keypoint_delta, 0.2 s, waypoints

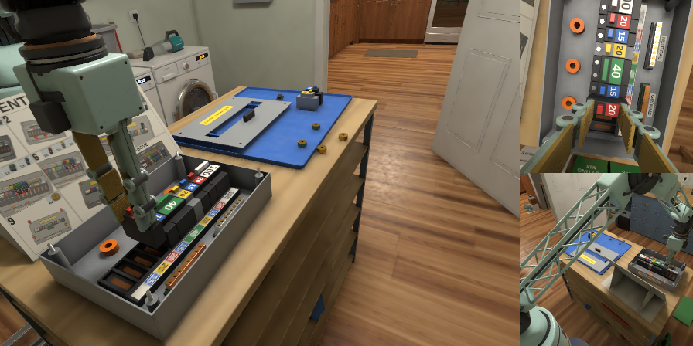R -238 309 385, 0 100 0, 89 0 -46, 43. Base. Camera 1312, -5 55 83, 100 9 0

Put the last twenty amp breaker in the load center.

R500507500509500496491500504
